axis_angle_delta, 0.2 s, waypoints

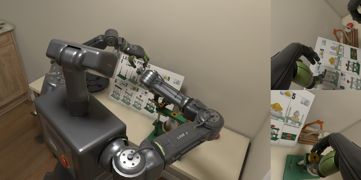R 469 18 240, 0 1 -100, 98 -20 0, 21, tips 13 28 124, 24 64 125, 6 64 125, -10 42 56, -22 41 51. L 522 238 334, 31 2 -95, -73 64 -23, 34, tips 14 -22 124, 24 -71 125, 6 -71 125, -10 -40 66, -21 -39 60. Base. Camera -222 -473 977, 56 55 -62, 73 -68 7

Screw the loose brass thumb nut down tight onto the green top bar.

right position: 0.0 0.2 0.0; rotation: -0.02 0.01 -1.00 29.5; gripper: 0.6; thumb: 0.5 1.7 -0.5; index: -0.2 -0.9 -0.3; middle: 0.0 -0.5 -0.2; ring: 0.0 0.0 0.0; little: 0.1 -0.1 0.1
left position: 0.0 0.0 0.0; rotation: -0.92 0.27 -0.28 0.1; gripper: 3.4; thumb: 0.0 0.1 0.0; index: 0.0 -0.1 0.0; middle: 0.0 0.0 0.0; ring: 0.0 0.0 0.0; little: 0.0 0.0 0.0
base: 0.0 0.0 0.0
